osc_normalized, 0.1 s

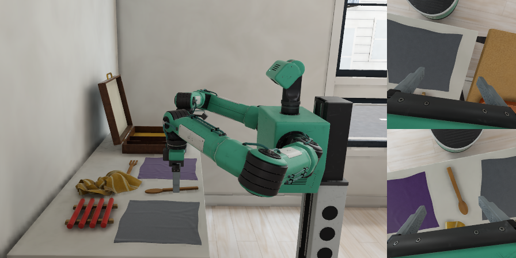R 482 -136 213, 0 0 -100, 0 100 0, 110. L 501 289 222, 0 0 -100, 0 100 0, 110. Base. Camera 466 1367 686, -2 -97 -25, -100 1 2

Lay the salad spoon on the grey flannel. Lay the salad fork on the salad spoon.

[0.058, -0.051, 0.004, -0.003, 0.002, -0.055, -0.95, 0.002, -0.079, 0.000, -0.003, 0.002, 0.014, -0.95, 0.000, 0.000, -0.001]
